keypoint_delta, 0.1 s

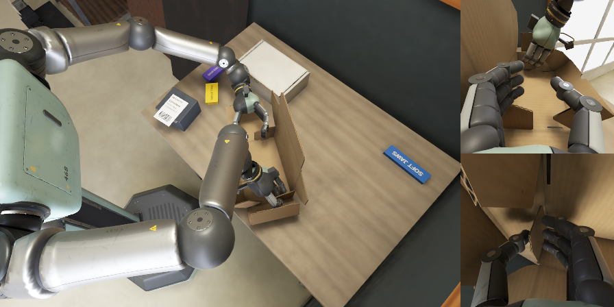R 49 909 243, 47 85 -22, -16 32 93, 15, tips 0 -18 144, 23 15 146, 0 15 146, -23 15 145. L -16 861 447, 20 7 -98, -98 2 -20, 41, tips 0 30 144, 23 -28 147, 0 -29 147, -23 -28 147. Base. Camera 967, -10 91 40, 99 11 0

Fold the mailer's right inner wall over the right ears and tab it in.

R501500500501496489497505513t500494500i500507500m500506501r500507501 L499507501500498499500501499t500500500i500500500m500500500r500496500 B500500500
